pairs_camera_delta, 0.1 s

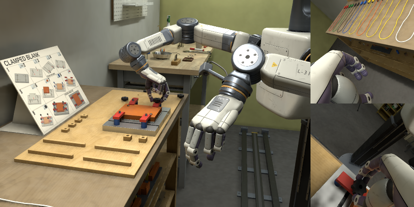R 7 -19 1491, 1 96 29, 100 1 -5, 25, tips 15 26 124, 24 67 126, 7 67 125, -10 41 57, -21 40 52. L 102 115 769, -7 96 28, 73 -14 67, 32, tips 15 -23 124, 23 -70 126, 6 -70 125, -10 -40 66, -22 -39 59. Base. Camera 494, 3 -96 -29

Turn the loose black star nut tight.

R: position x=+1 y=+0 z=+1 rotation rx=-1.2 ry=+27.3 rz=+8.1 grip=-15 thumb thumb_x=+5 thumb_y=+39 thumb_z=-18 index index_x=-3 index_y=-23 index_z=-9 middle middle_x=-2 middle_y=-19 middle_z=-9 ring ring_x=+0 ring_y=+1 ring_z=-1 little little_x=+0 little_y=+0 little_z=+0 | L: position x=+0 y=+0 z=+0 grip=-1 thumb thumb_x=+0 thumb_y=+0 thumb_z=+0 middle middle_x=+0 middle_y=+0 middle_z=+0 ring ring_x=+0 ring_y=+0 ring_z=+0 little little_x=+0 little_y=+0 little_z=-1 | base forward=+0 left=+0 turn_left=+0.0
